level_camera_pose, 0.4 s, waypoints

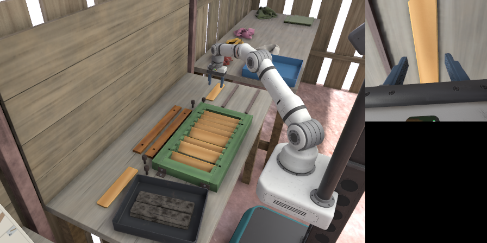R 219 868 1608, 1 100 -1, -90 1 43, 66. Base. Camera 1733, 1 58 81, 100 -2 0
R555717652501600499410501543066 B500500500

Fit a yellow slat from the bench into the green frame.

R556730655501600499410501543066
